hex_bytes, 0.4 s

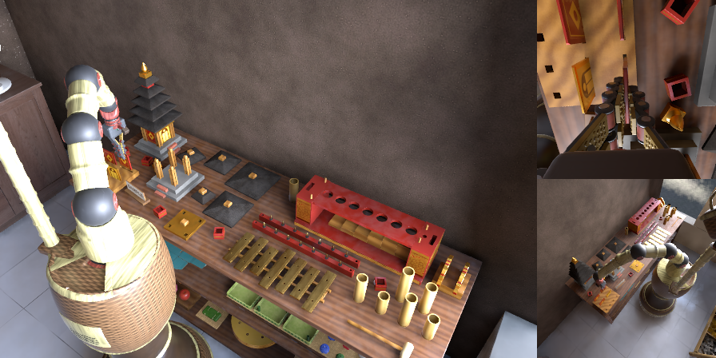R -695 1304 1630, 0 100 0, 56 0 83, 4. Base. Camera 1422, -1 67 74, 100 2 0

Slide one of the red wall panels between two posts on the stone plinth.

6DC8554BD7FD802B50FFD800800800
